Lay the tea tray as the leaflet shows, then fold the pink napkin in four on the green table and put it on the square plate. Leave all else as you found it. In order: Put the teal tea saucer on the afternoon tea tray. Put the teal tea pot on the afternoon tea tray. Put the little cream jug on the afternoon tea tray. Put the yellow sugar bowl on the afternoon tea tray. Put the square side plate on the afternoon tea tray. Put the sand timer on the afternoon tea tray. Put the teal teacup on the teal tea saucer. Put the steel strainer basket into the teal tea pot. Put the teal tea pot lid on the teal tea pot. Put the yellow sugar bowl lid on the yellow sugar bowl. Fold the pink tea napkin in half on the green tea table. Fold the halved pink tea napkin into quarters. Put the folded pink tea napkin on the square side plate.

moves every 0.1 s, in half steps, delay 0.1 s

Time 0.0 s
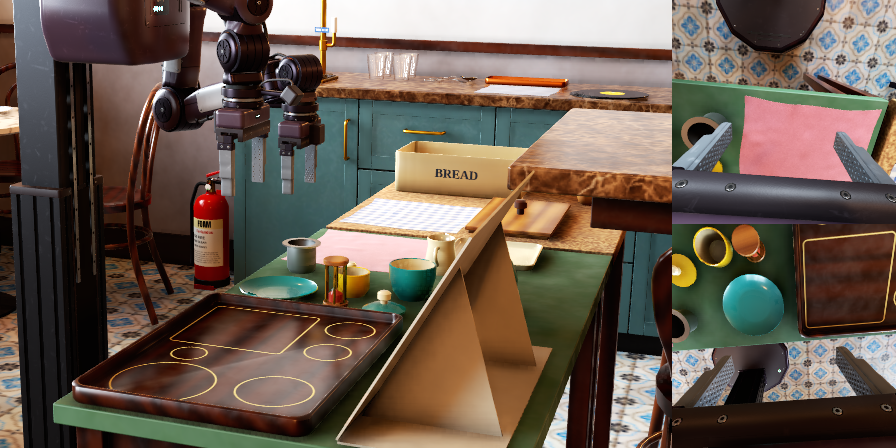C513 R462587686500600500467500405110e406490649 L482604772500600500532500595110e417574830

R498498502 L498498502
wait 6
L500500502
L504498497497502496500
L513496488497504490500
L519494477496506484500
L526490466493508479500e523500507
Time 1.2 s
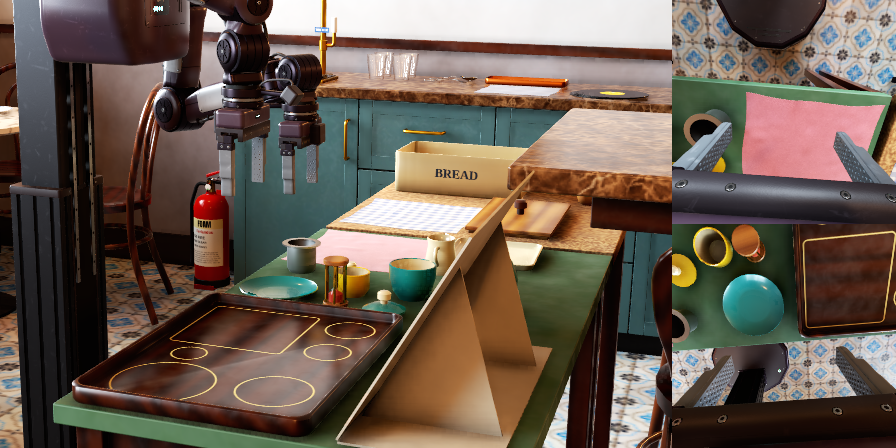C513 R462587686500600500467500405110e406490649 L484604770503600499534500594110e418574830

L528486456489510475500e527500506
L527482444484514472500e534500512
L523480432482518470500e540498515
L514478423478522471500e547496516
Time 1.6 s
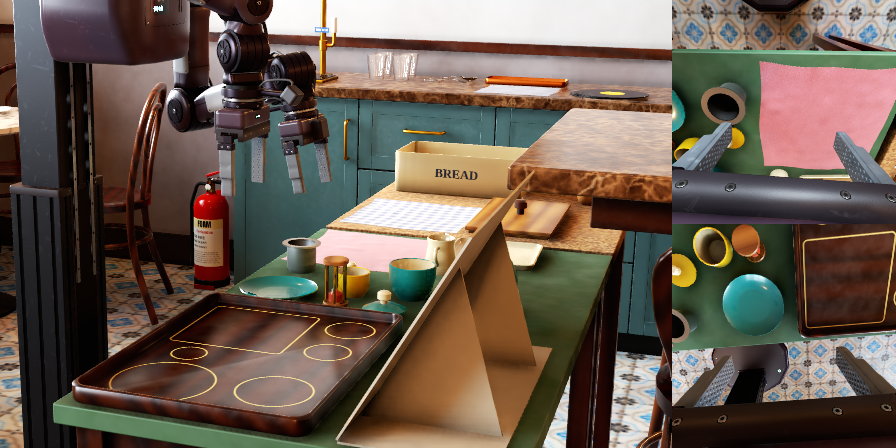C513 R462587686500600500467500405110e406490649 L490601760521597490541500591110e425575833

L499478415474526473500e549494520
L480480412471532478500e556490523
L460486413470538484500e560486522
L436494418473546492500e563482522
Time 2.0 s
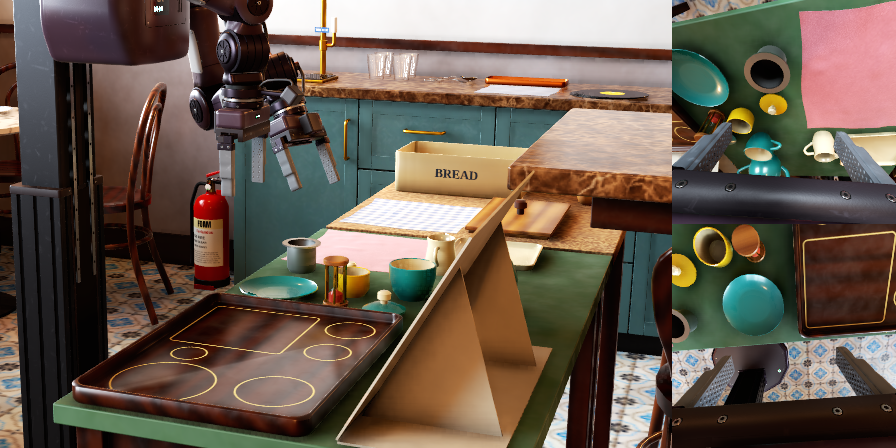C513 R462587686500600500467500405110e406490649 L490597741536587467559506581110e437573838

L416504431478554499500e571474519
L403512451484558504500e579468516
L406516474492560503500e582462509
L422514492500558500500e583458501
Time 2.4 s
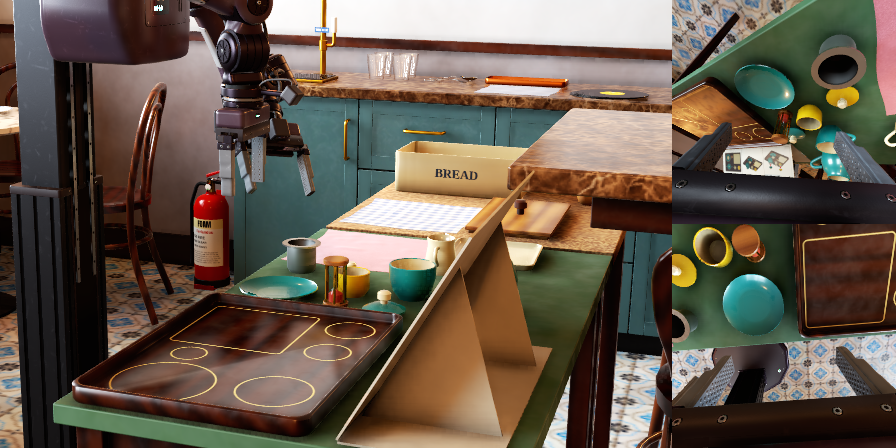C513 R462587686500600500467500405110e406490649 L473598725520579442585515550110e453567843

L444510504505556493500e582452491
L463506509506554487500e577446486
L478506515508552483500e574440482
L491508523512550482500e570436480
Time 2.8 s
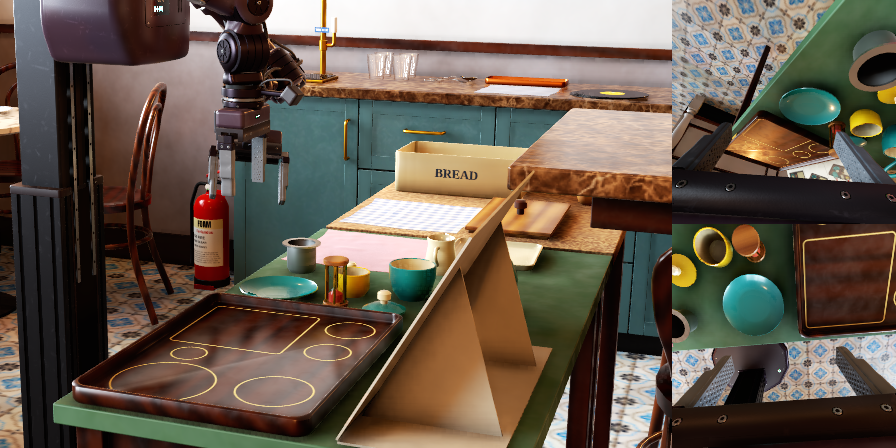C513 R463587686500600500467500405110e406490649 L460600725499580440599509511110e470557842

L503512534516546482500e564434481
L512514543516542482500e558430484
L521516550518540483500e553428489
L532514556520536485500e545426488
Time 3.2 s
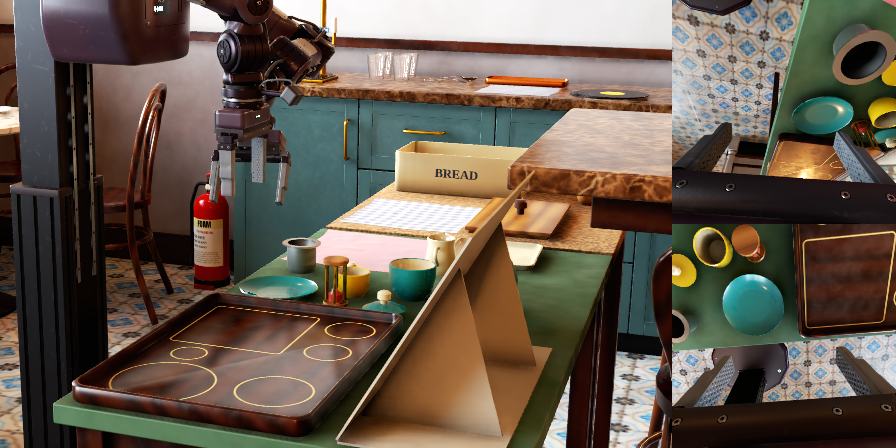C513 R462587686500600500467500405110e405490649 L461603731492587451597496476110e485542839

L541512563522530485500e537428491
L545510567522526487500e531428494
L550506568523524489500e527428494
L552500568523520489500e522434495
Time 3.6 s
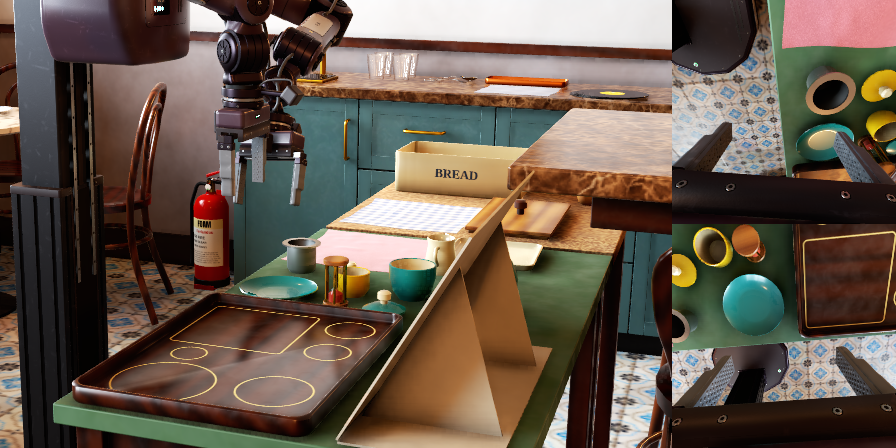C513 R462587686500600500467500405110e405490649 L469606745492594468587491452110e493526837

L551496566521514491500e516438498
L549492564521512493500e512444498
L546490558519510493500e509446495
L541488553515508494500e506452499
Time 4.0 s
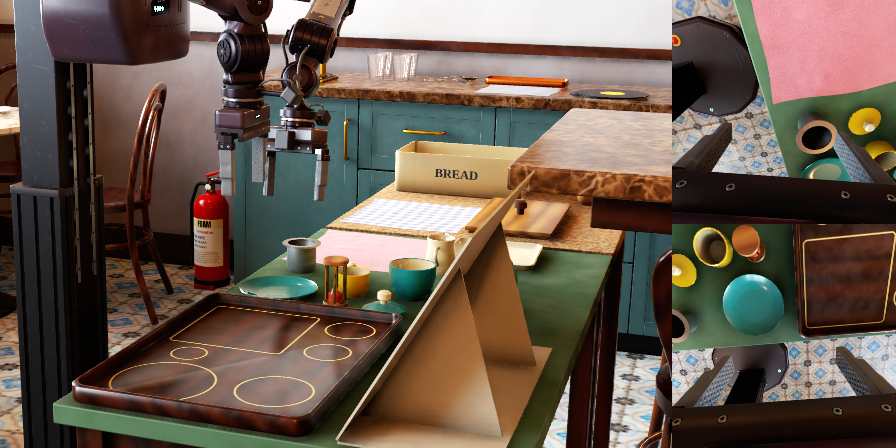C513 R463587686500600500467500405110e405490649 L481606759495599485580495440110e497512838

L536488546513506494500e504460499
L532488540512504496500e502468498
L525488533510502497500e501474496
L517492524508500497500e502480498
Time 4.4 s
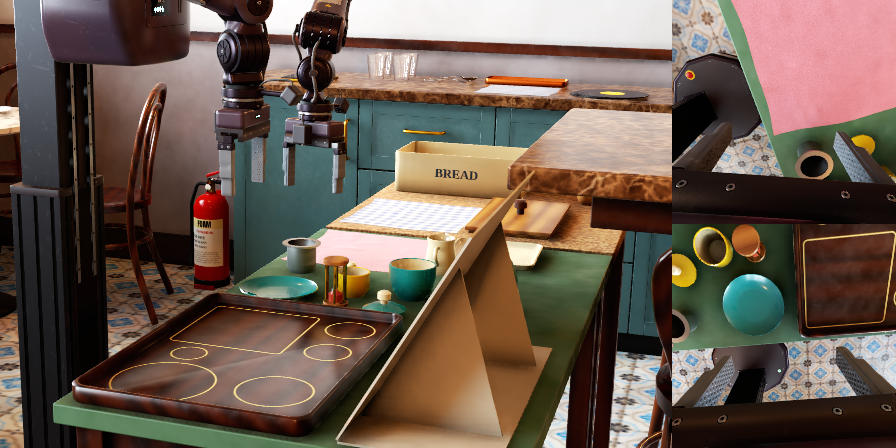C513 R462587686500600500467500405110e405490649 L490603769499600496577499436110e498502838

L508494517
L505496507502500500500
hold
hold
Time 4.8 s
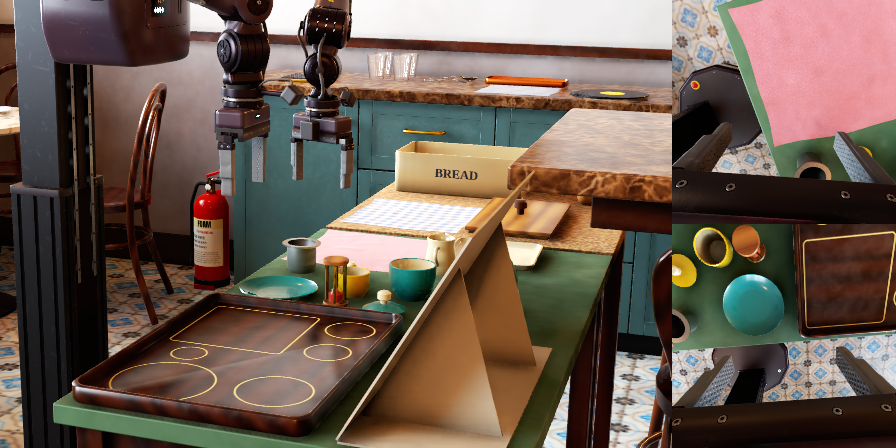C513 R462587686500600500467500405110e405490649 L493602773500600500576500436110e498499838

hold
hold
L496498503
L495498505
hold
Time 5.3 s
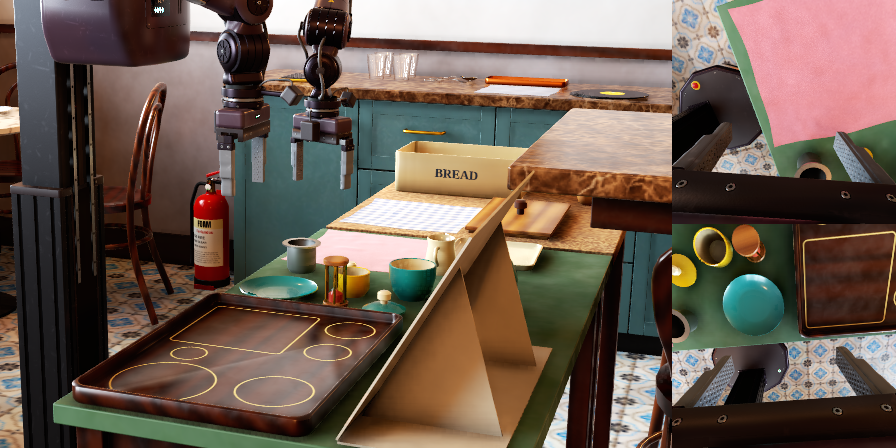C513 R462587686500600500467500405110e405490649 L493602773500600500576500435110e498500838

hold
hold
R498494502e506492501 L500494502e500496498
R498480502e506478501 L498480502e500482498
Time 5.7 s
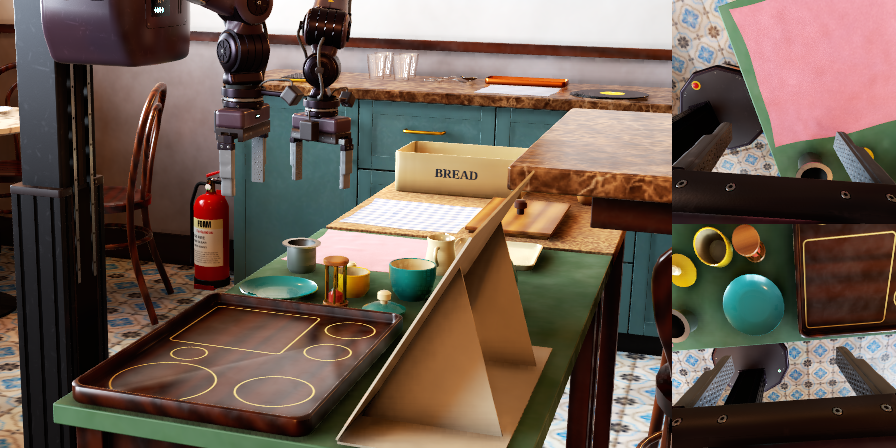C513 R462587686500600500467500405110e405490649 L492602773500600500576500436110e498500839

R498464502e506464501 L498464502e500466498
R498454502e506458501 L498454502e500458498
R498450502e504454501 L498450502e500454498
R498454502e504458501 L498454502e500458498
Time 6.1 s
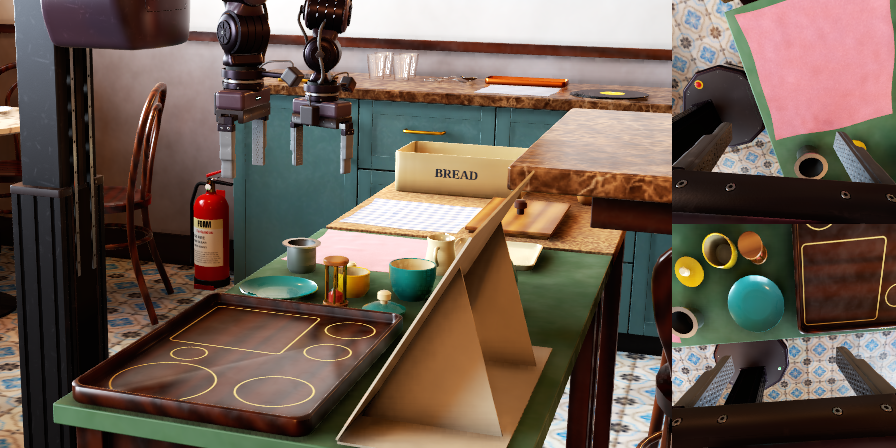C513 R463579686500600500467500405110e405483649 L492594773500600500576500436110e498493839

R498464502e506464501 L498466502e499466496
R498482502e508476501 L498482502e501480496
hold
hold
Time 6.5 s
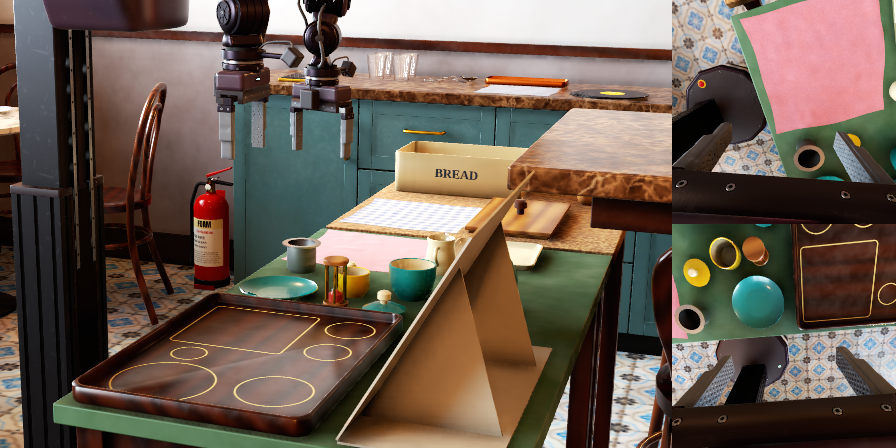C513 R462573686500600500467500405110e405475649 L492588773500600500576500436110e498485839

hold
hold
hold
B502499505
B506498515
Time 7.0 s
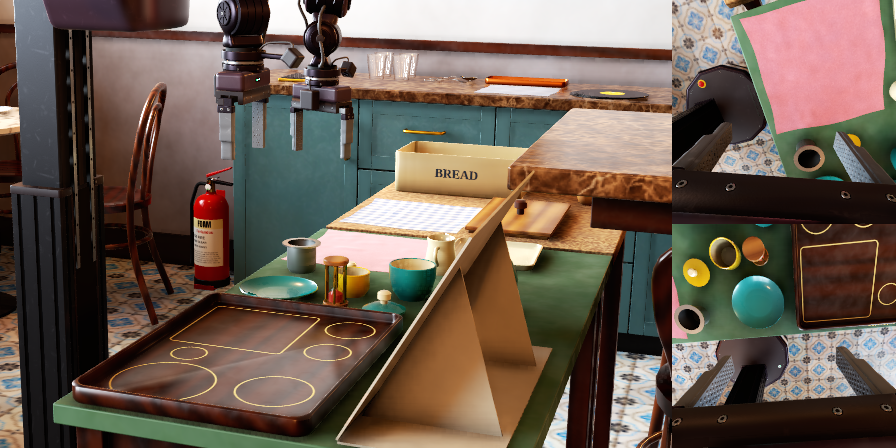C513 R463573686500600500467500405110e405475649 L492588773500600500576500436110e498485839

R500498502 B512496529
B517494542
B521492552
B525491561
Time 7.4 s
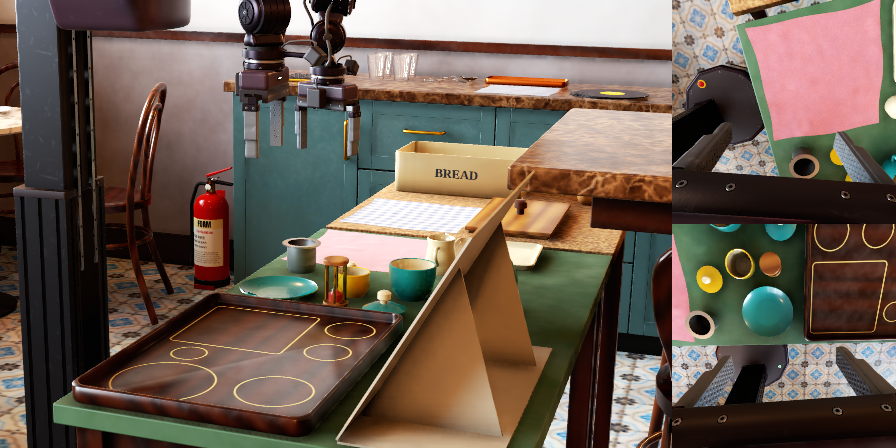C513 R474573689500600500475500403110e421475648 L496587778500600500582500442110e497485844

B528491567
B529491571
B529490572
B528490570
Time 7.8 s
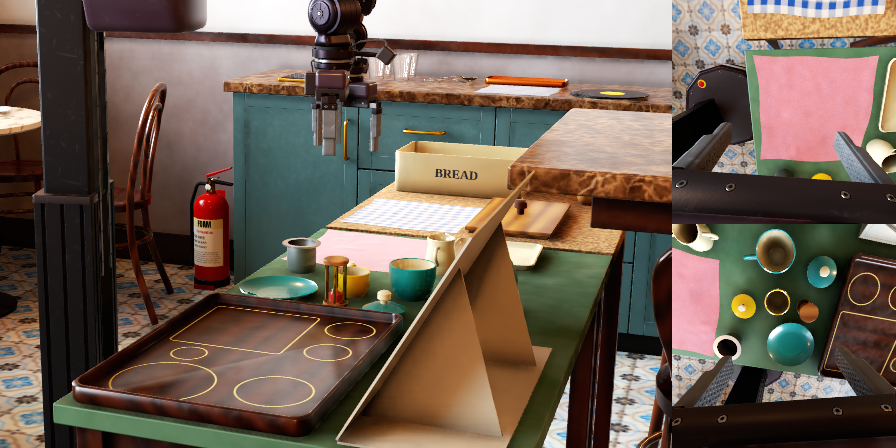C513 R501573701500600500495500400110e457475650 L505588793500600500592500460110e492485858

B527491566
B524493559
B520493549
B515494538
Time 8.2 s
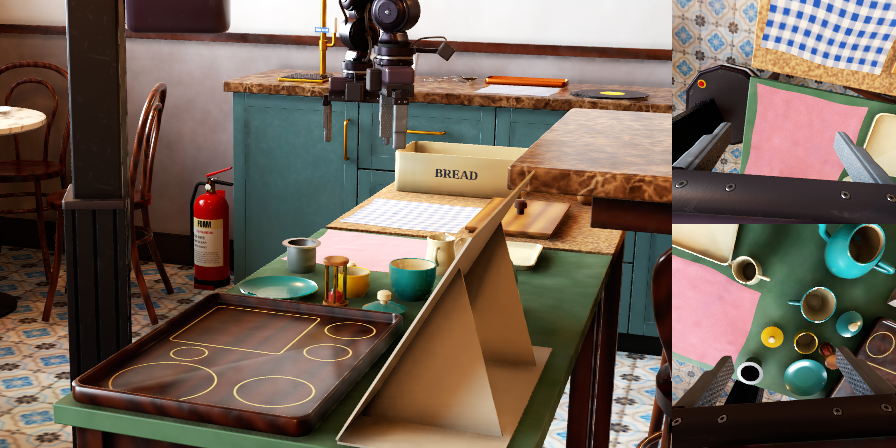C513 R526573719500600500516500401110e492475659 L511588809499600500598500479110e484485870

B510496526
B505499513
hold
hold
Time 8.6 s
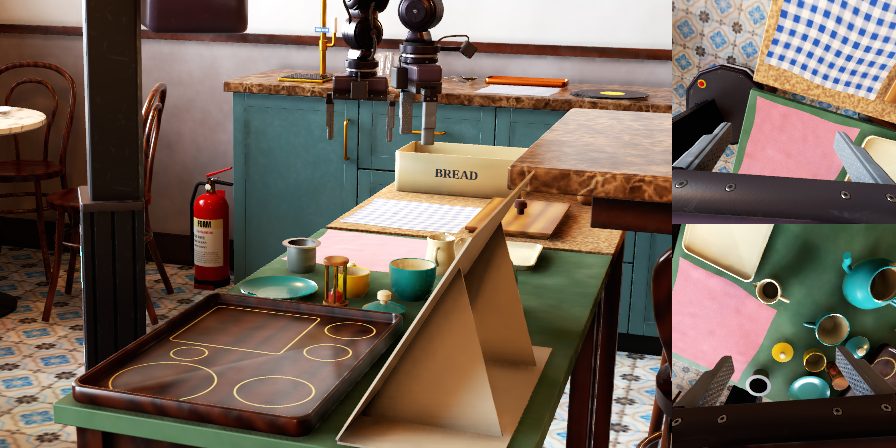C513 R534573727500600500525500403110e506475665 L512588816500600500599500488110e480485875

hold
hold
hold
hold
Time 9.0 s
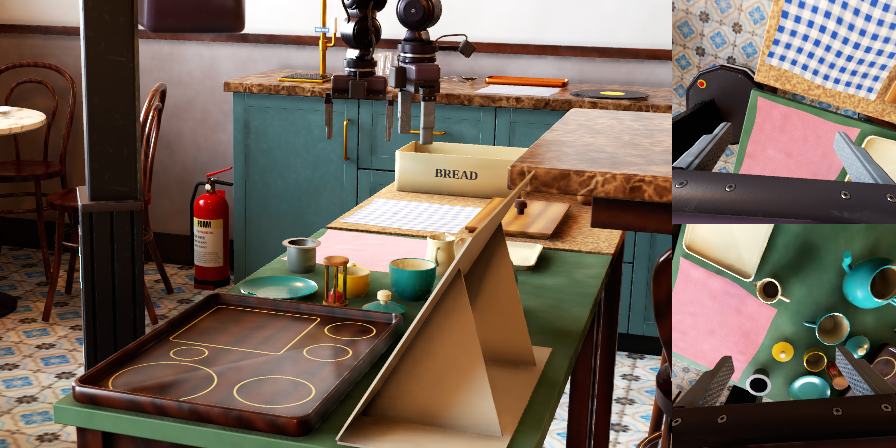C513 R534573727500600500524500403110e506475665 L511588816500600500599500488110e480485874

hold
hold
hold
R480514503504486501460
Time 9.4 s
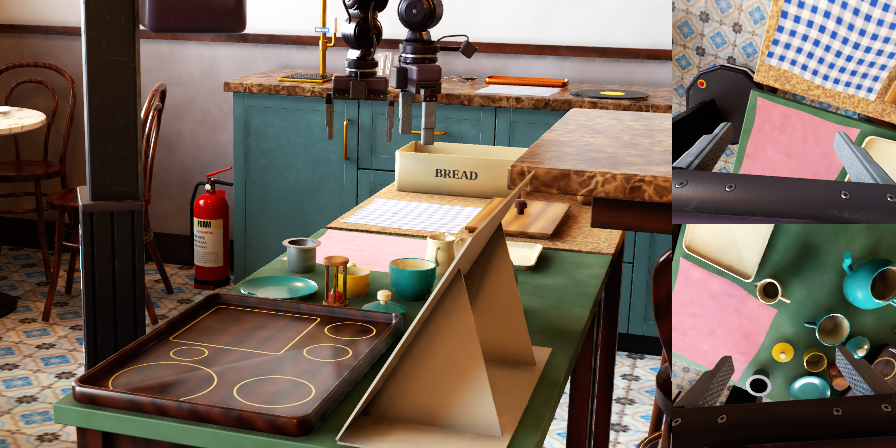C513 R534573727500600500524500403110e506475665 L511588816500600500599500488110e480485874

R462532505510472503460
R452542504515462506460
R446544505519452509500
R446542503520448511460e484530484
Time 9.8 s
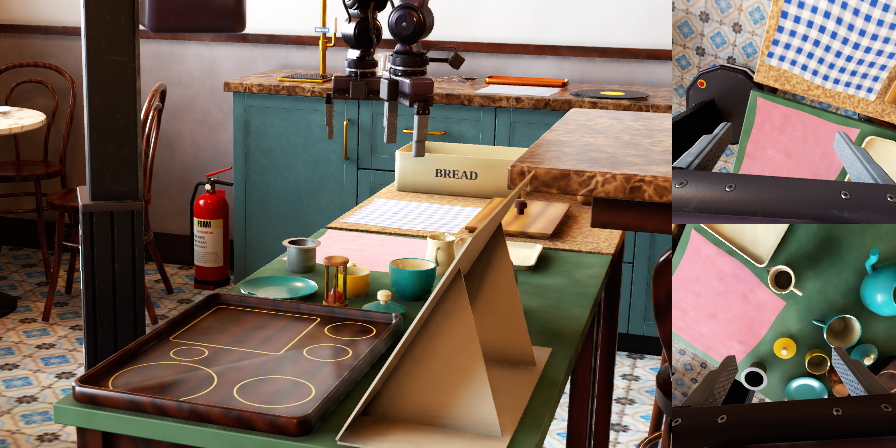C513 R528579728496600507542507410095e504479662 L511588816500600500599500488110e480485874

R448538501518448512460
R450534501516450514460
R450532501514448516474
R449532497512448517500
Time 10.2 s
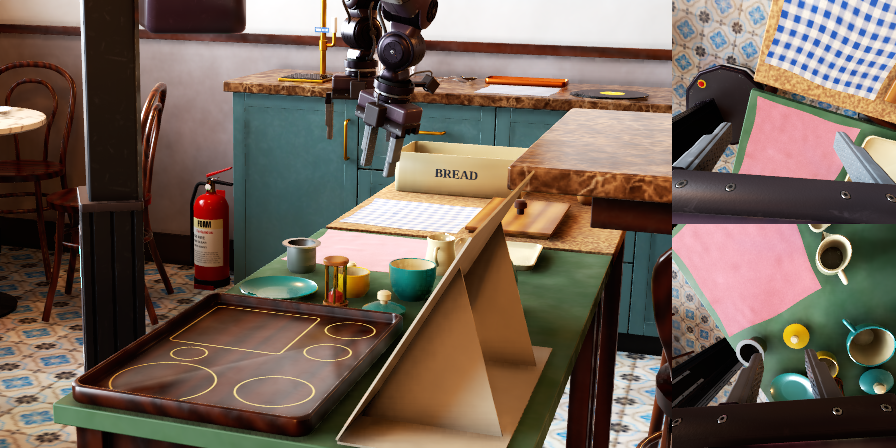C513 R516588728482597516572524435037e501484659 L511588816500600500599500488110e480485874

R449530495511448519500e523522523 Le504500497
R450528491509448519500
R452526486507448519500
R455528482503448520500e536528546
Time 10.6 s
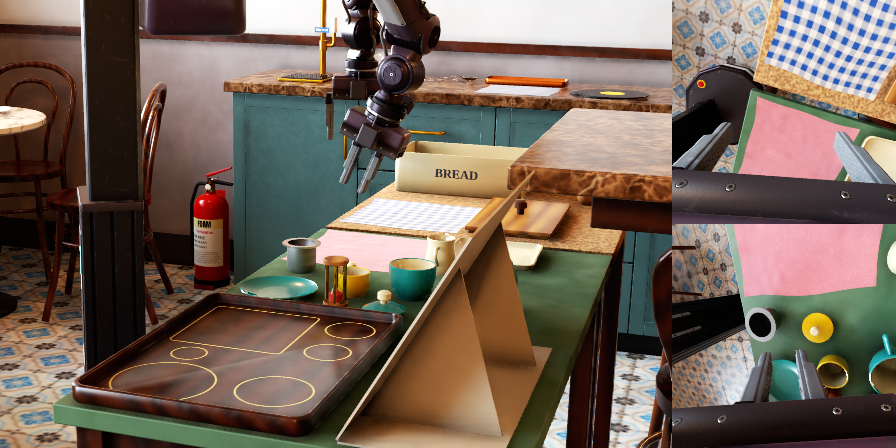C513 R505595727462592513587540471025e506488663 L512588816500600500599500488110e480485874

R457532478501448520500e535534548
R459536477501450522500e541530561
R467538476497450521500
R474544475495448521500
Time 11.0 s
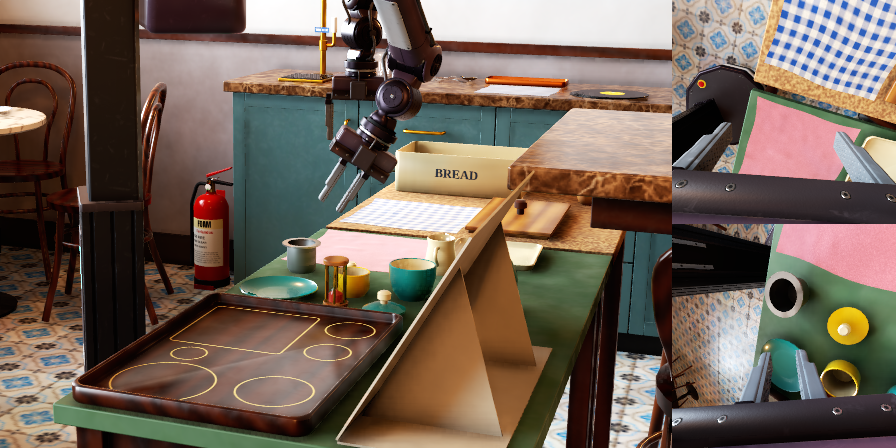C513 R496603722445584496583555506025e513494674 L511588816500600500599500488110e480485874

R483550476494448519500
R491556479492448517500
R499560480490450517500
R504554485490460513500
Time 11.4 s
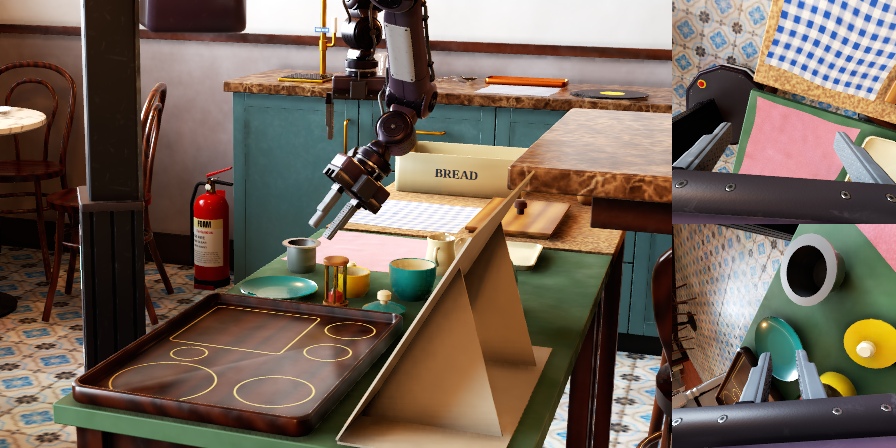C513 R492614716440574469565568534025e521504695 L512588816500600500599500488110e480484874

R505544489493472507500
R501524494496484503500
hold
hold
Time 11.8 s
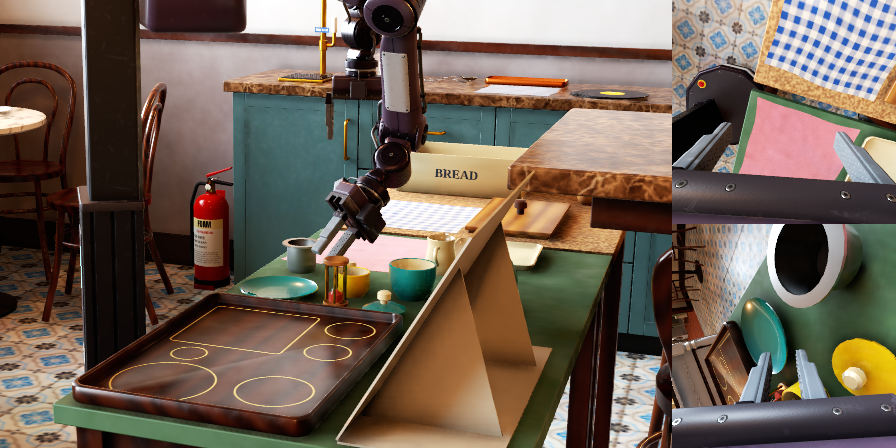C513 R494624714444567451550574544025e521514712 L511588817500600500599500488110e480484874

hold
hold
hold
hold
hold
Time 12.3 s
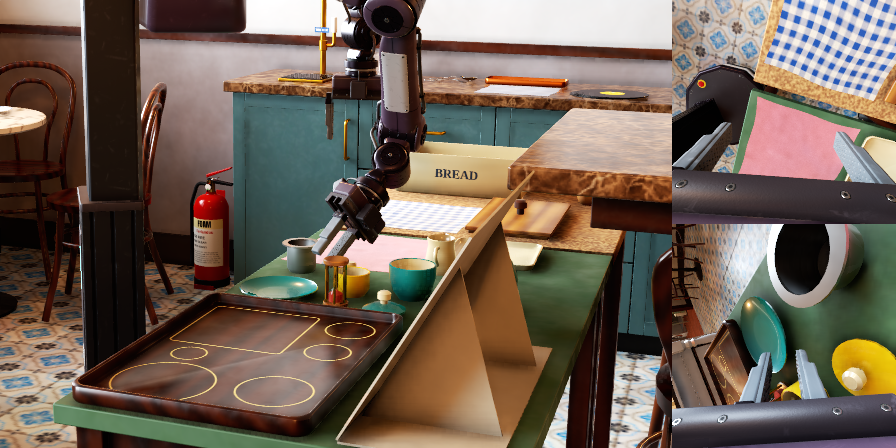C513 R494624714444567451551574544025e521513712 L511588817500600500599500488110e480484874

hold
R489510491
R481522482
R477526477
R476522475
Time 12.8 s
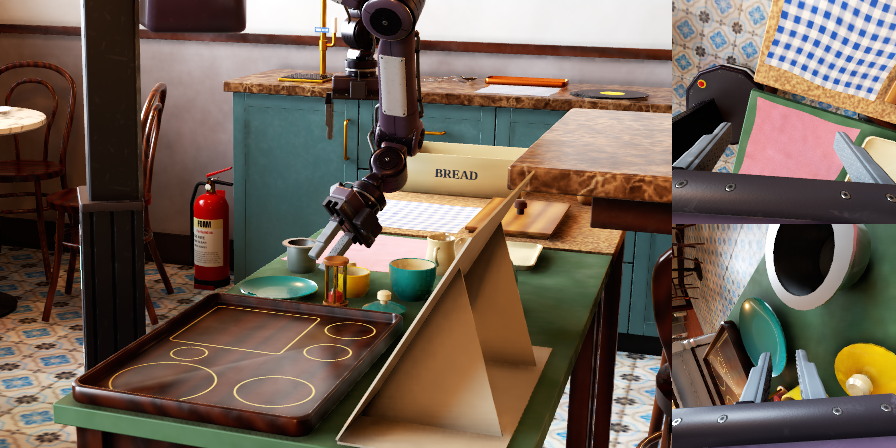C513 R492626712444567451551574544025e520515711 L511588817500600500599500488110e480484874

R475516479
R478510485
R484506486
R488504489500500500475e494510489
